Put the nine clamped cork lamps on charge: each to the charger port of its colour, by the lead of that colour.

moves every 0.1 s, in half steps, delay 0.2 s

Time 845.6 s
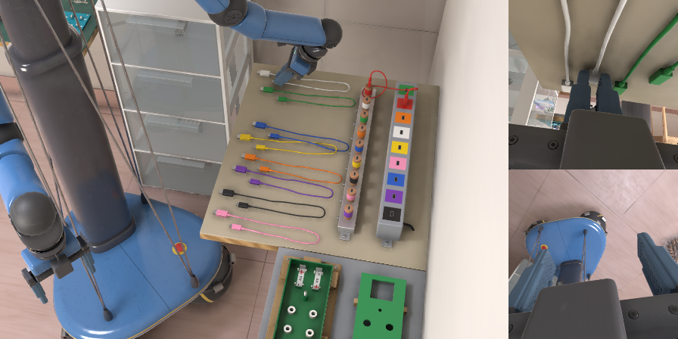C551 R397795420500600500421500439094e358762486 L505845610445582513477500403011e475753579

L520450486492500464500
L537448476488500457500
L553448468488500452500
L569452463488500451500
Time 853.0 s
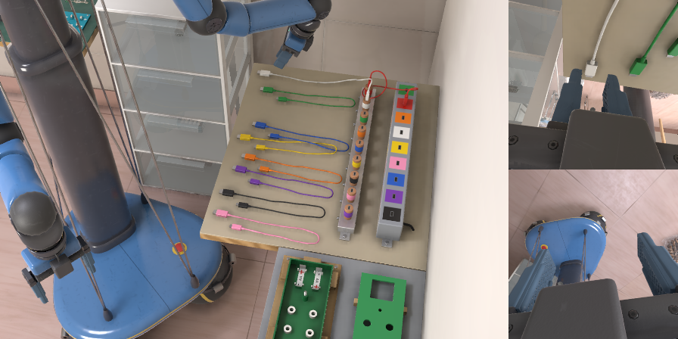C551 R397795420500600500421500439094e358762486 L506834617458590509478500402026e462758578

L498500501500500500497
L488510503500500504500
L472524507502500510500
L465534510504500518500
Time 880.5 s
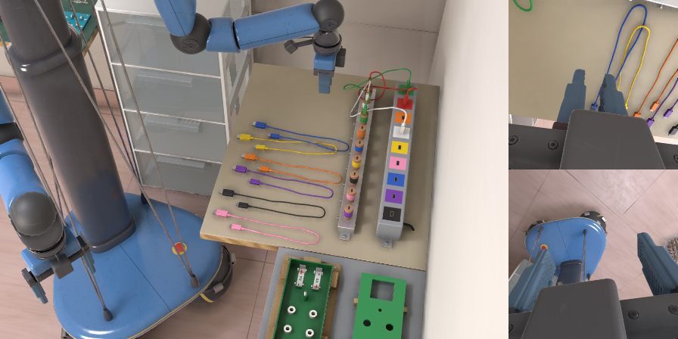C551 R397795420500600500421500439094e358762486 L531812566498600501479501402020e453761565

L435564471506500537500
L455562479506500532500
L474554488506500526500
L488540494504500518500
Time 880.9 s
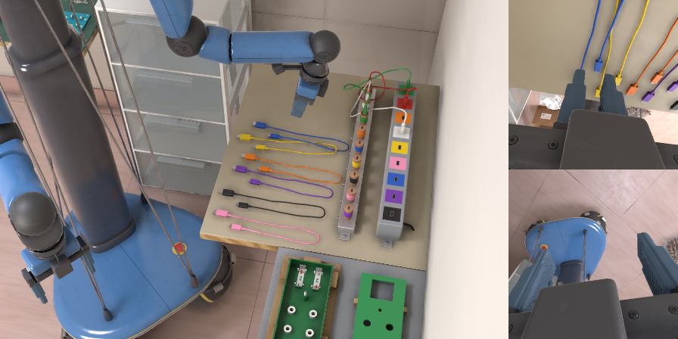C551 R396795420500600500421500439094e358762486 L516823559475597506479500402020e452762563

L496522497501500511500
hold
L500500500
L498500501
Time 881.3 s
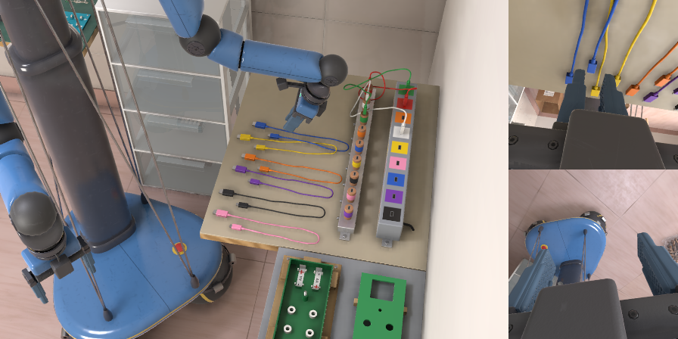C551 R397795420500600500421500439094e358762486 L511834556458590510478501402020e459760561

hold
hold
L482514504501500506500
L464530508504500514500
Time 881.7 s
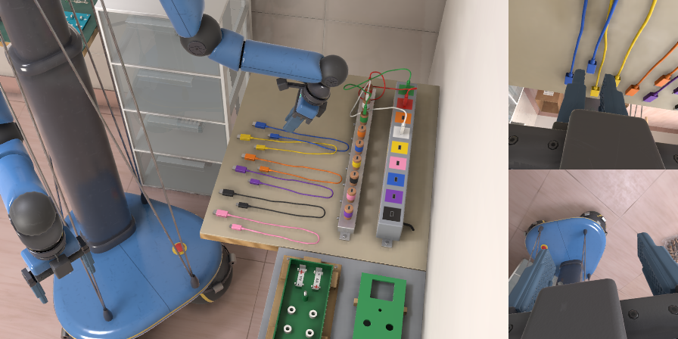C551 R396795420500600500421500439094e358762486 L511834556457590509479500402020e460760561

L460538510505500520500
L467536509505498520500
L477528507503498512500
L484520503500500504500
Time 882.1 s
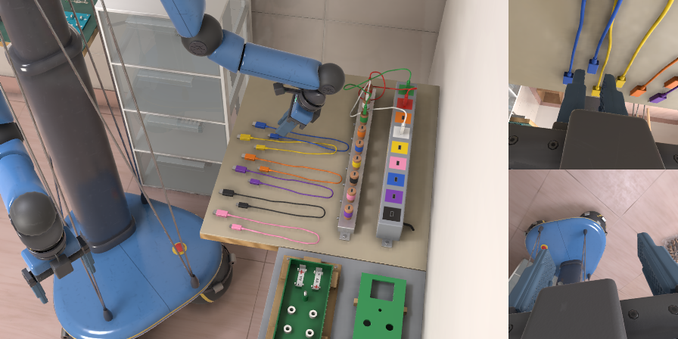C551 R396795420500600500421500439094e358762486 L504840557449585511479500402020e461759561

L494510501
L498504501500500500500
hold
hold
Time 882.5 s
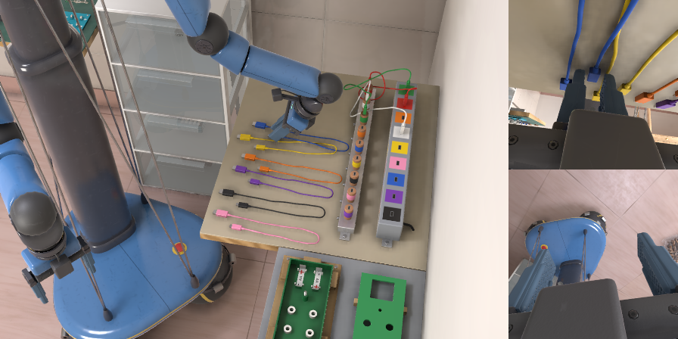C551 R397795420500600500421500439094e358762486 L501844558444582512479500402020e464759561

L500498500500500500480
hold
hold
hold
hold
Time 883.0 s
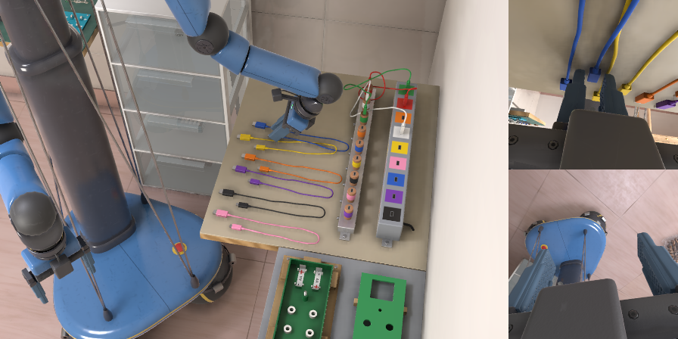C551 R397795420500600500421500439094e358762486 L501844558444582512479500402020e464759561

L500500500
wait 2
L502488499498500490500
L504472498495500480500
L509460496493500470500
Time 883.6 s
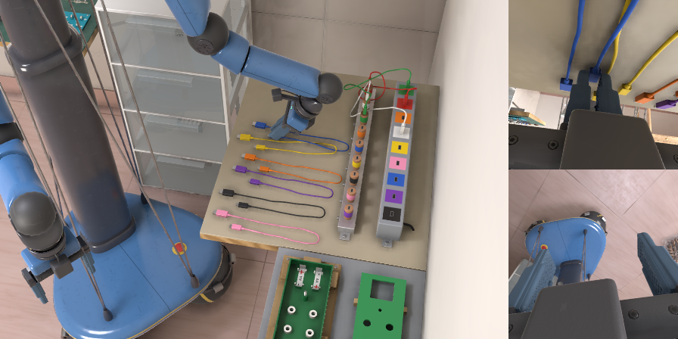C551 R396795420500600500421500439094e358762486 L501844558444582512479500402011e464759561

L519452493492500464500
L534446488491500458500
L549446481490500451500
L563452474489502450500
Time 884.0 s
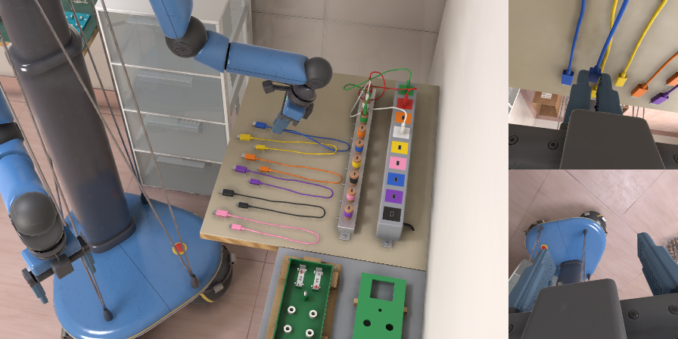C551 R397795420500600500421500439094e358762486 L503836557462592508479500402011e449762563

L573458472488502451500
L579464471488500451500
L583470470488500451500
L583478470489500450500
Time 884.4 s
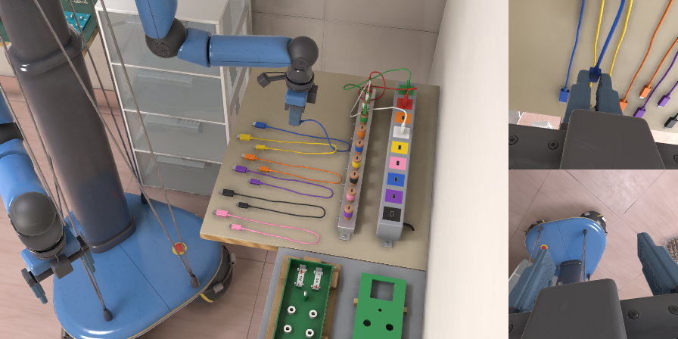C551 R396795420500600500421500439094e358762486 L514826553494600501478500402011e438763564

L583484470489500450500
L580492469488500451500
L577498470488500451500
L566506475489500450500
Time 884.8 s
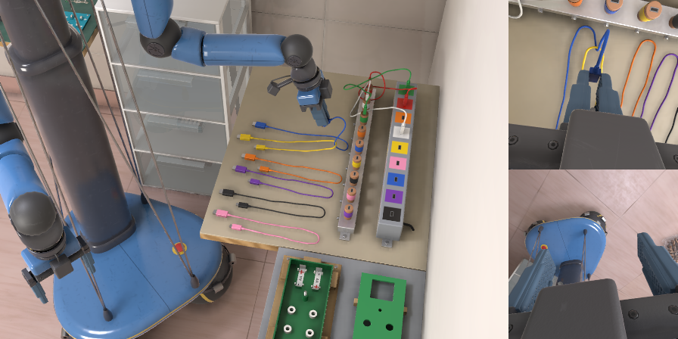C551 R396795420500600500421500439094e358762486 L535820546535593492478500402011e436763565

L555512481489502450500
L540516486489502454500
L524518491491500462500
L513520494494500474500
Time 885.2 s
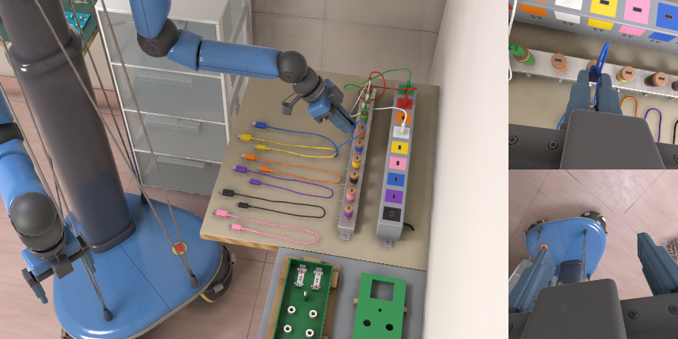C551 R397795420500600500421500439094e358762486 L550821540566573485478500402011e434763565

L507520497498500486500
L504512498
hold
hold
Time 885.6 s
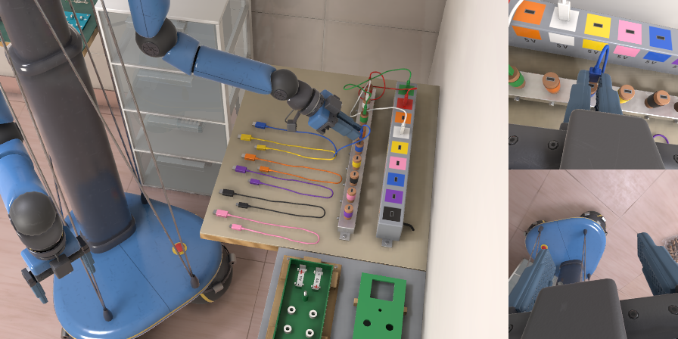C551 R396795420500600500421500439094e358762486 L553825539580557482478500403011e433763565

hold
L498506501
L498514501
L499514503
L501512502
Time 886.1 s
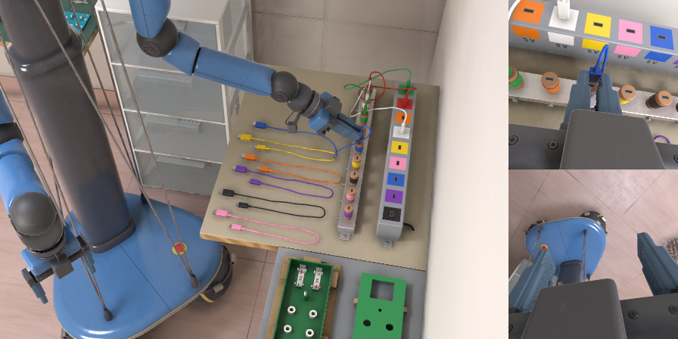C551 R396795420500600500421500439094e358762486 L554825539580557482478500402011e434763565

L500516500
L500520500
hold
L500516500
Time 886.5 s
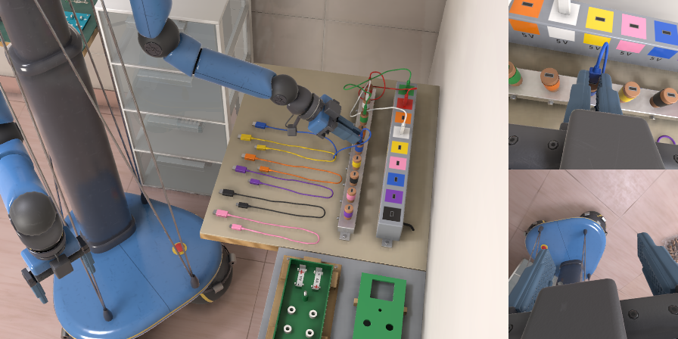C551 R396795420500600500421500439094e358762486 L553828539580557482478500402011e435763565

hold
L500516500500500504500
hold
hold
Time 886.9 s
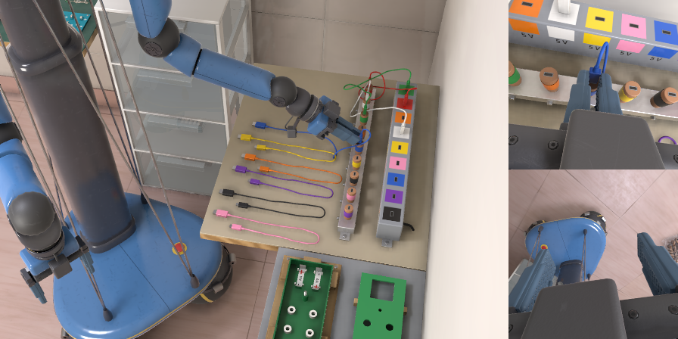C551 R396795420500600500421500439094e358762486 L553829539581556482478500402011e435763565

L500514500
L500518500
L500524500
L500530500
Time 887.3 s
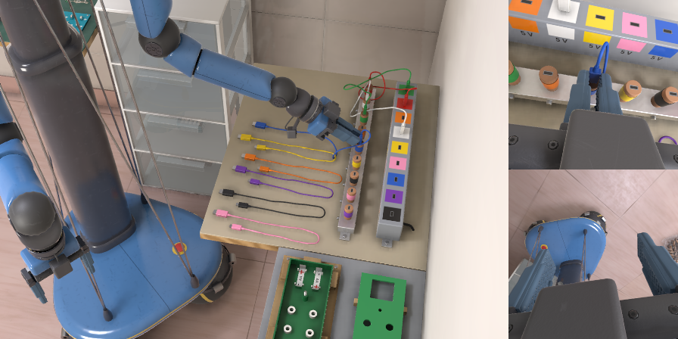C551 R396795420500600500421500439094e358762486 L553830539581556482478500402011e435763565

L500532500
L500528500
L500514500
L500500500
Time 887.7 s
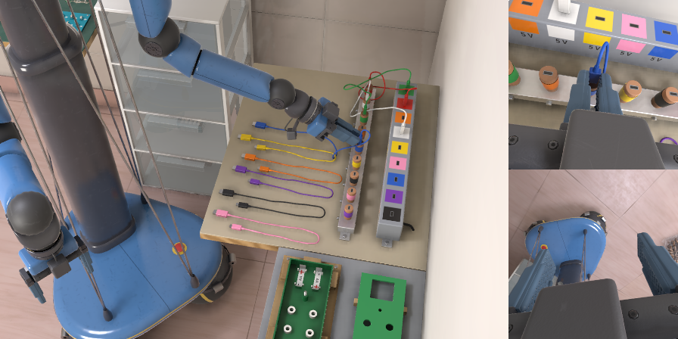C551 R395795420501600500421500439094e358762486 L553830539583553481478500402011e436763564

L500496500
hold
hold
hold
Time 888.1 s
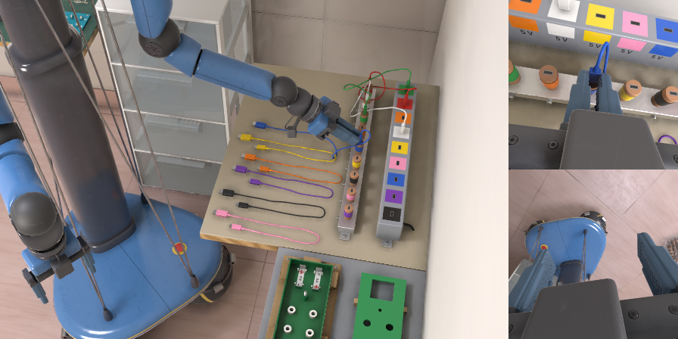C551 R397795420500600500421500439094e358762486 L553830539580557482478500402011e435763565

L500498500500500500510
L500498500500500500509
hold
hold
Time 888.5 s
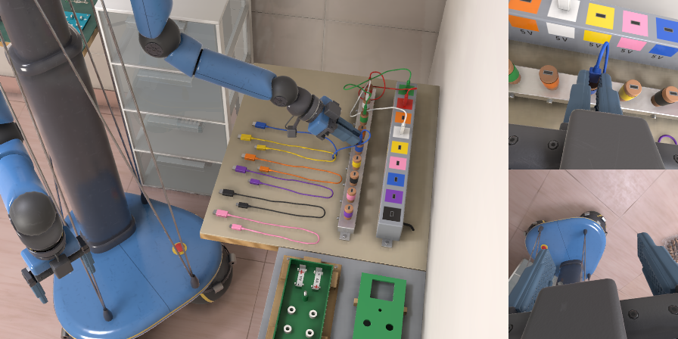C551 R396795420500600500421500439094e358762486 L553830539580558482478500402011e435763565

L496498502
L484488503
L472478507501500502500
L464472508504500518500
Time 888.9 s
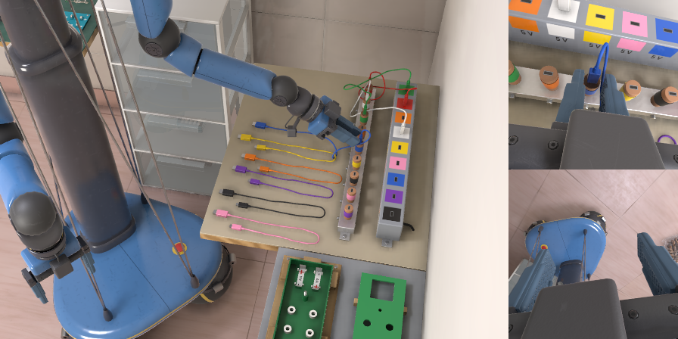C551 R396795420500600500421500439094e358762486 L553829539580557482478500402021e435763565

L462468509506498535500
L458466509508498545500
L449468509511498552500
L443474510511498555500
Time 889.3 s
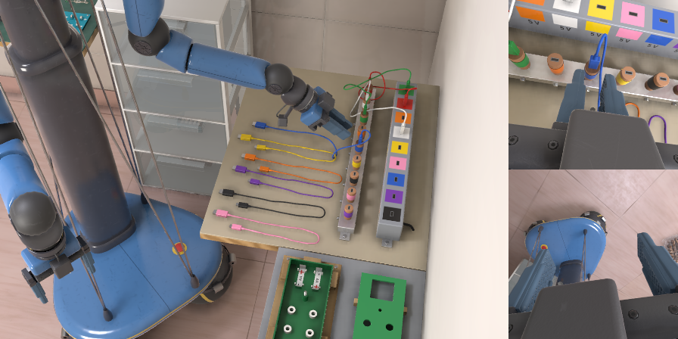C551 R396795420500600500421500439094e358762486 L546823541572568484479499402020e429763566

L434482509511498555500
L426492511511498555500
L419502512511496555500
L415514512511496555500
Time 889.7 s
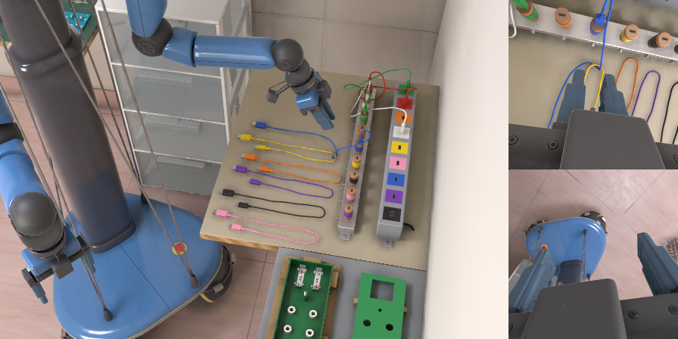C551 R397795420500600500421500439094e358762486 L535818542545589490480498402020e432763565

L412526511511498555500
L417538511511498557500
L427546510511498555500
L444548509510498549500
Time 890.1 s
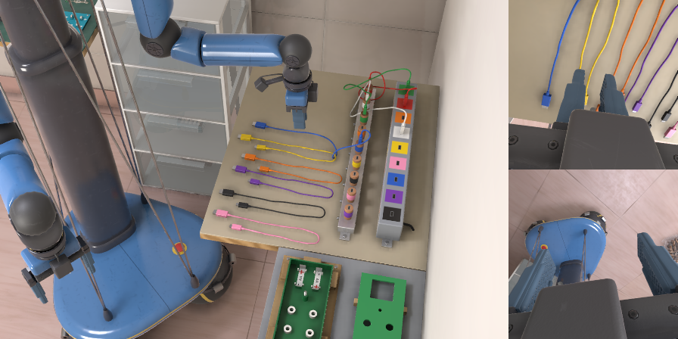C551 R396795420500600500421500439094e358762486 L515820545502600498483499401020e436763564

L463546506508498540500
L479536503506500531500
L491524500504500522500
L497512499
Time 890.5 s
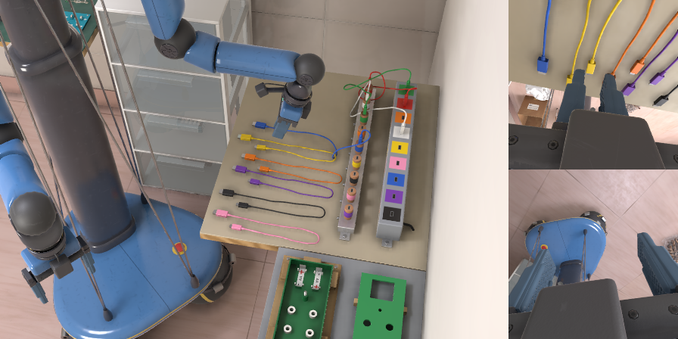C551 R397795420500600500421500439094e358762486 L503831547466594505485500401020e446762562

hold
L498500501500500500500
hold
L498502501
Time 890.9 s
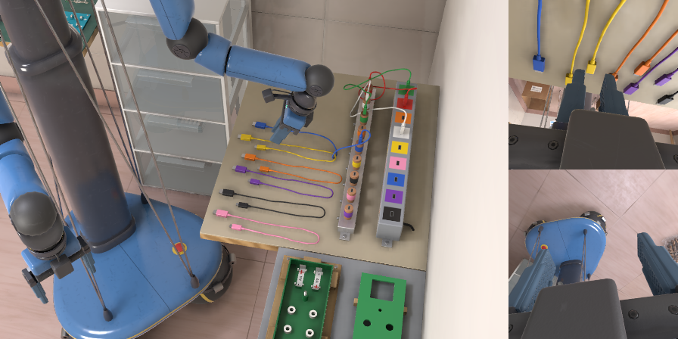C551 R397795420500600500421500439094e358762486 L502834547457590507485500401020e451762561

L484516503501500506500
L468530506502502514500
L463536506503502521500
L465536506503502521500
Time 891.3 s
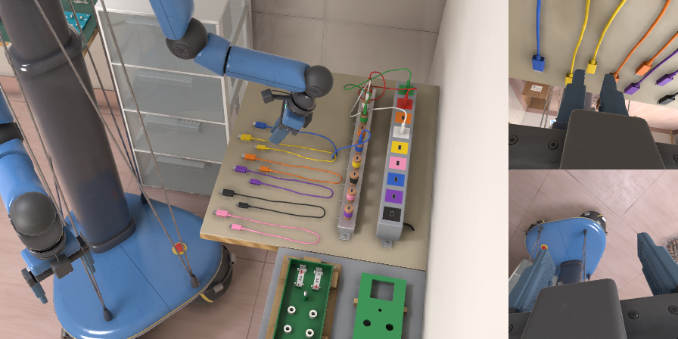C551 R396795420500600500421500439094e358762486 L500836547455589507485500401020e451762561

L474530506502502513500
L484522503
L494512501
hold
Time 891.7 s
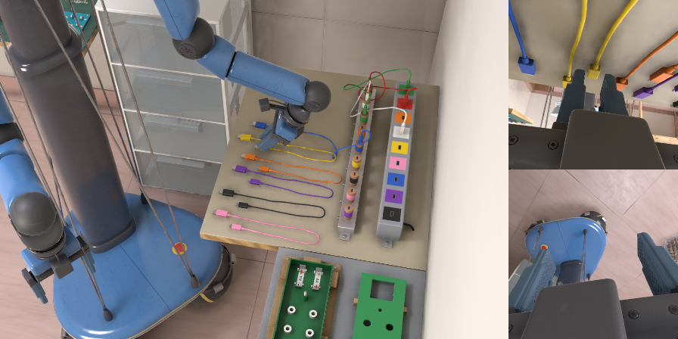C551 R397795420500600500421500439094e358762486 L493843548444582509483500401020e455761560

hold
hold
L500500500500500500480
hold
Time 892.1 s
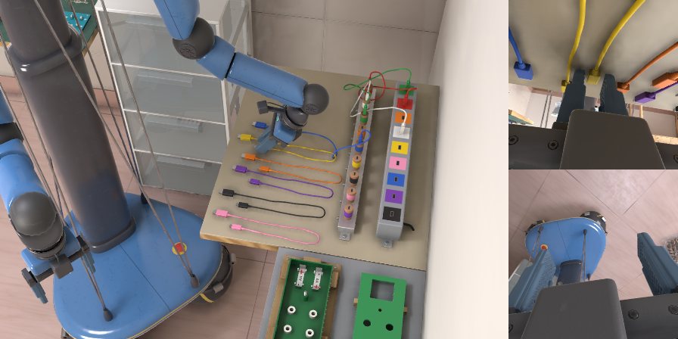C551 R396795420500600500421500439094e358762486 L492845548444582509483500401020e455761560

hold
hold
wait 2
L500496500
L502486499498500492500
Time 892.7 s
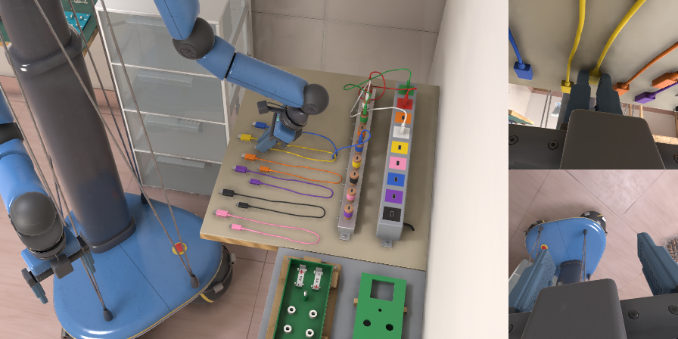C551 R396795420500600500421500439094e358762486 L492845548444582509483500401011e455761560

L504472498497500479500
L510460498494502469500
L521452492492502464500
L539446484491500458500
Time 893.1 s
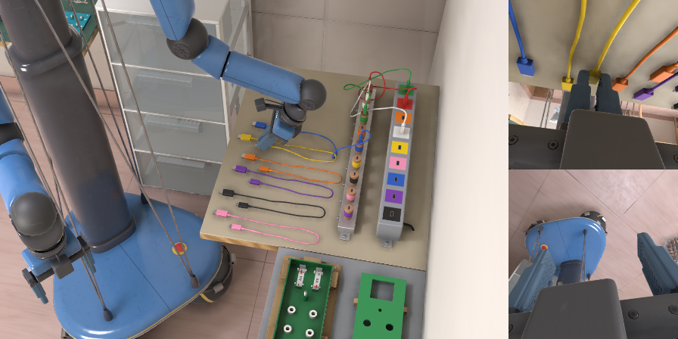C551 R397795420500600500421500439094e358762486 L493842548450586508483500401011e449762561

L556446478490500451500
L571452473490502451500
L581458470490502451500
L588464467489502450500
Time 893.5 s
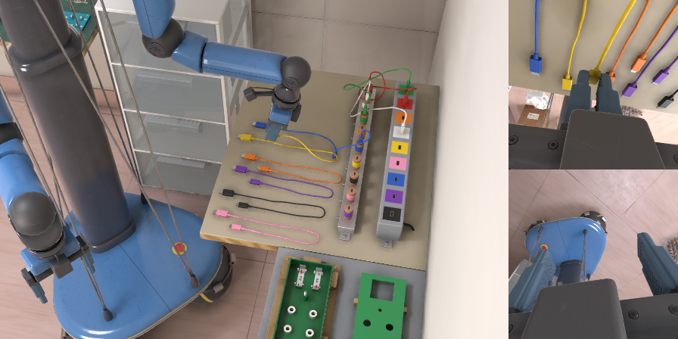C551 R396795420500600500421500439094e358762486 L501830545480598503482499402011e436763564

L592470465489502450500
L594478464489502450500
L594484464489500450500
L590490466489500450500
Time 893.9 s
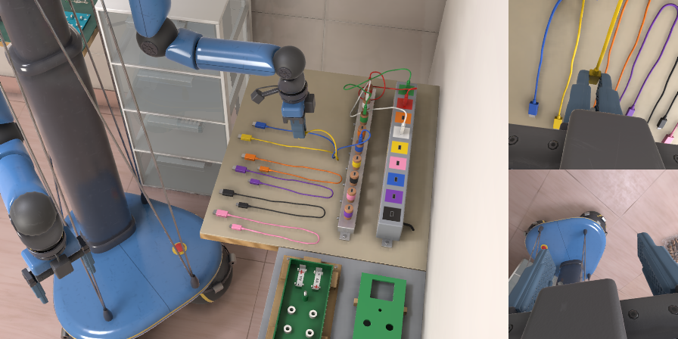C551 R397795420500600500421500439094e358762486 L517823539512599497481499402011e434763565

L584498467489502450500
L573506472489502450500
L562510477489502450500
L545516483491502453500
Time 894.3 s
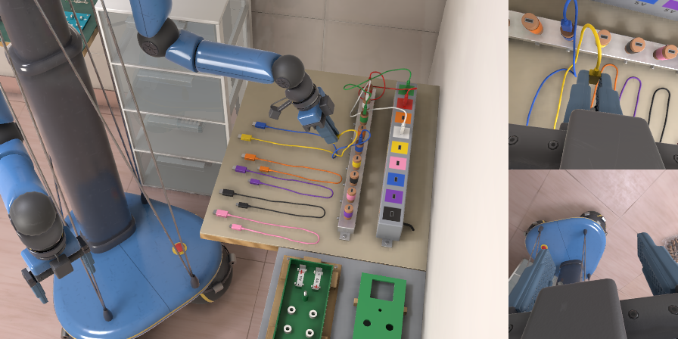C551 R397795420500600500421500439094e358762486 L539820531552585488479499402011e434763565

L528518489493500461500
L514520493495500476500
L507520497497502488500
L504514498497502495500
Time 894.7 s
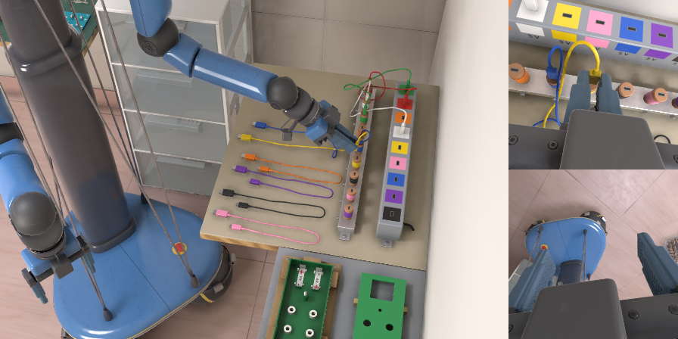C551 R397795420500600500421500439094e358762486 L550823527577562483479500402011e434763565

L500506500499500498500
hold
hold
L498504501
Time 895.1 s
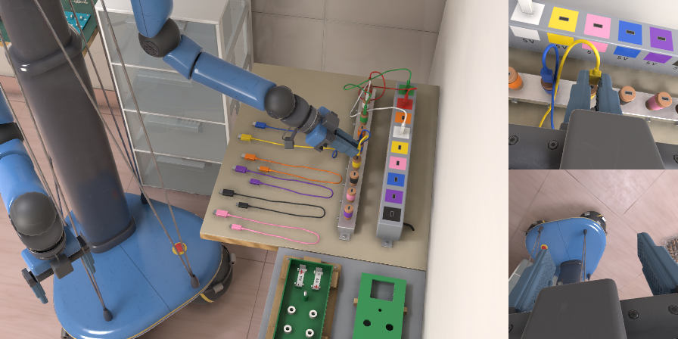C551 R397795420500600500421500439094e358762486 L551826526580557482478500403011e435763565

L499512503
L501514502
L500514500
L500518500
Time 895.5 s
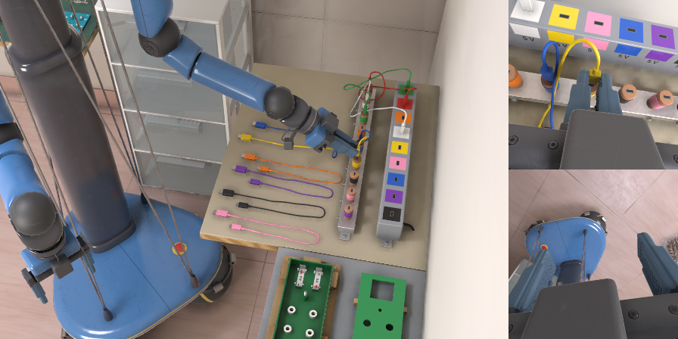C551 R396795420500600500421500439094e358762486 L551827526580557482478500402011e435763565

L500524500
L500530500
L500534500
hold
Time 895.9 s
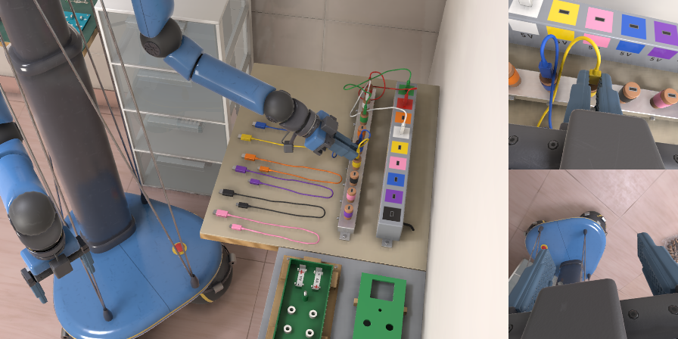C551 R396795420500600500421500439094e358762486 L551829526581556481478500403011e437763564

L498528501
L498514501
L498498501
L500496500
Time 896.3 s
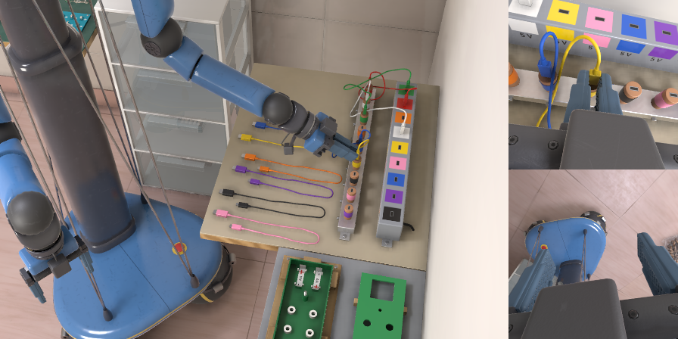C551 R396795420501600500421500439094e358762486 L551830526582554481478500403011e437763564

L500496500
hold
hold
L500498500
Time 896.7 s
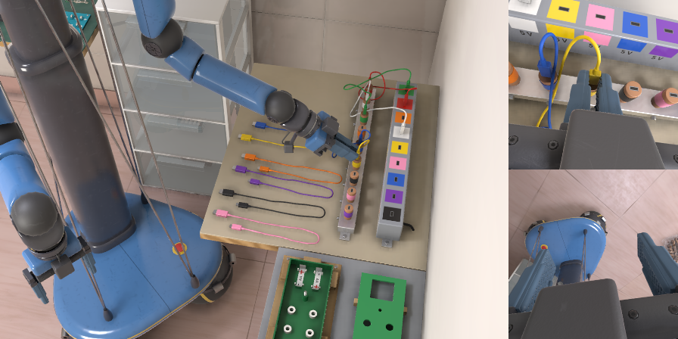C551 R397795420500600500421500439094e358762486 L551830526580557482478500402011e436763564

hold
hold
hold
hold
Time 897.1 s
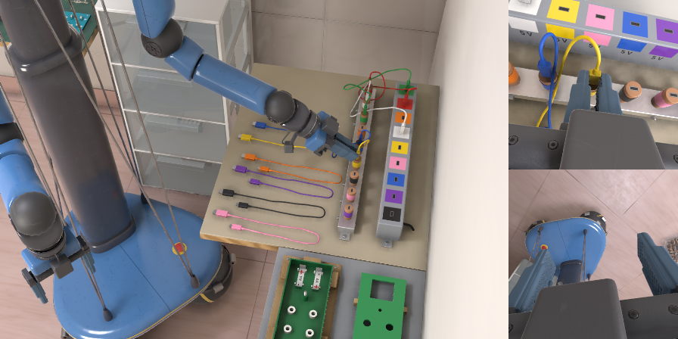C551 R397795420500600500421500439094e358762486 L551830526580557482478500402011e436763564

hold
hold
hold
L500498500500500500510
L500498500500500500509
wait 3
L498502501
hold
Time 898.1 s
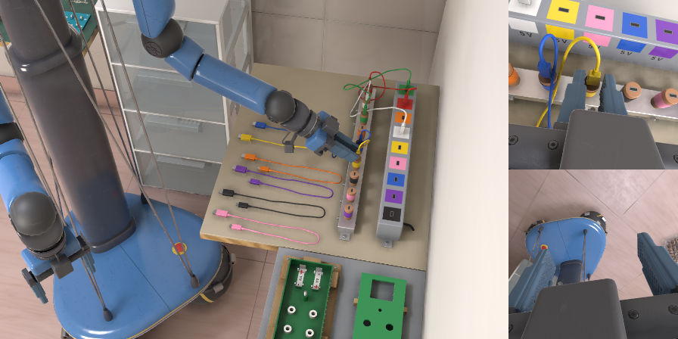C551 R397795420500600500421500439094e358762486 L551829526580557482478500402019e437763564

L490492502
L477480507
L467472509503500512500
L464468508507500528500
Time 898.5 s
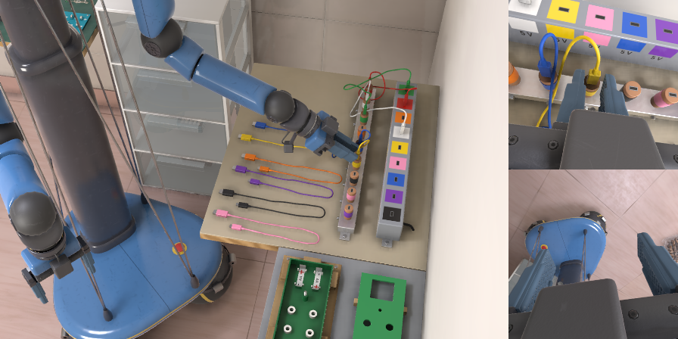C551 R397795420500600500421500439094e358762486 L551829526580557482478500402020e436763565

L462466505511500541500
L455466504512502549500
L448470503514502553500
L441478501514502553500
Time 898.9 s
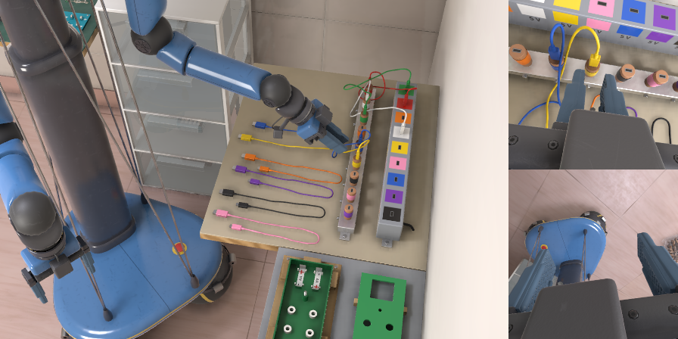C551 R396795420500600500421500439094e358762486 L542822528568572485478500402020e431763567

L436488500512502554500
L428498499512502554500
L424510498515502555500
L422522499515502555500
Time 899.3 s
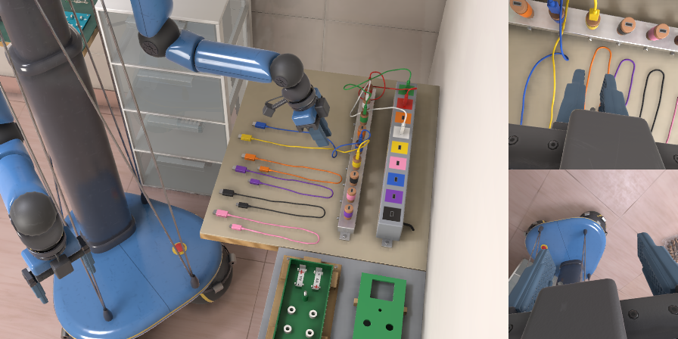C551 R397795420500600500421500439094e358762486 L530817528535593492476500403020e436763565

L426534498515502555500
L430544498515500555500
L442546499513500551500
L460546499512502543500
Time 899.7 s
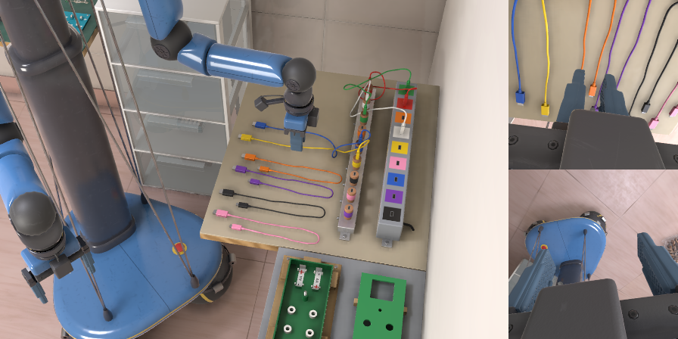C551 R396795420500600500421500439094e358762486 L515821528501600500474500403020e444763561

L478540500509502533500
L489528501507500523500
L496516502502500514500
L500506500
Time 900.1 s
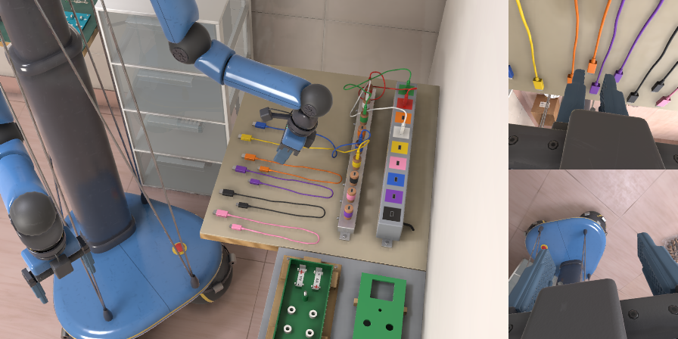C551 R397795420500600500421500439094e358762486 L504832527464593511473501404020e455761555

L500500500
hold
hold
L490508502502500504500
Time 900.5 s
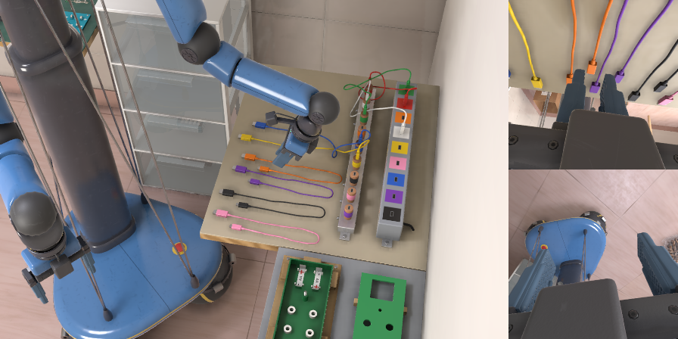C551 R397795420500600500421500439094e358762486 L503834527458590512473500404020e459759554

L473524508503500512500
L463534511506500517500
L463536511505498520500
L470532507503498516500
